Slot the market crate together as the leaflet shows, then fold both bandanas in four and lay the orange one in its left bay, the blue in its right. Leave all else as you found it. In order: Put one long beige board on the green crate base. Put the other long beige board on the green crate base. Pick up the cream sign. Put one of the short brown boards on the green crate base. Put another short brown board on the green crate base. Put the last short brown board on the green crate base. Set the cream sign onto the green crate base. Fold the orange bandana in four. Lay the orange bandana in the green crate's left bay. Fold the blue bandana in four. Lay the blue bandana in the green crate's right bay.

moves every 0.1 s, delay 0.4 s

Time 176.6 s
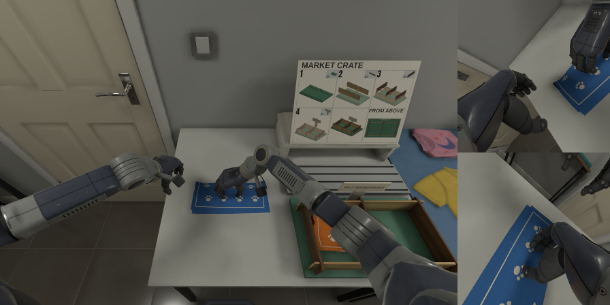C550 R501680343499600500400499500038t515520624i521573625m504573625r488574621l473576609e569617283 L454653340500600500473500404062t515492624i521414626m503414625r488415621l472412609e385591268 E500550

hold
Ri500495500r500495500l500495500
Rt500505500i500494500m500495500r500495500l500495500
Ri500494500m500495500r500495500l500495500
Rt500505500i500494500m500495500r500495500l500495500
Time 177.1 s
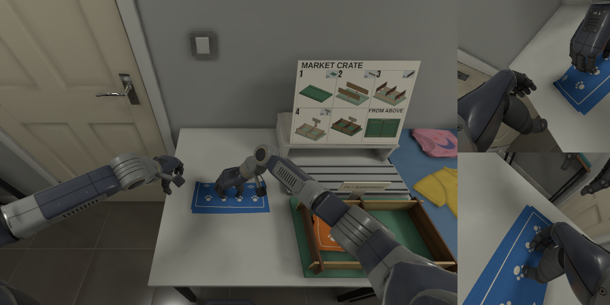C550 R501680343499600500400499500035t515521624i521571626m504571625r488572621l473574609e568617284 L454653341500600500473500404062t515492624i521414626m503414625r488415621l472412609e385591268 E500550

Rt500505500i500494500m500495500r500495500l500495500
Rt500506500i500494500m500495500r500495500l500495500
Rt500506500i500494500m500495500r500495500l500495500
Rt500506500i500494500m500495500r500495500l500495500
